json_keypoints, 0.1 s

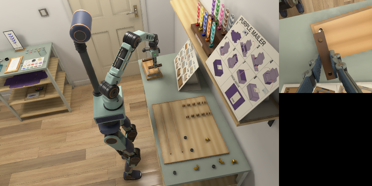R 410 416 141, 0 -1 -100, -7 100 -1, 23. Base. Camera 222 -1045 1399, 0 68 -73, 98 -14 -12
{"arm": {"points": [410.7, 417.2, 260.9, 411.8, 394.6, 141.1, 408.8, 437.4, 140.7]}, "base": [0.0, 0.0, 0.000]}

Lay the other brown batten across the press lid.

{"arm": {"points": [405.0, 437.7, 256.0, 405.8, 422.4, 136.0, 403.3, 452.6, 136.0]}}
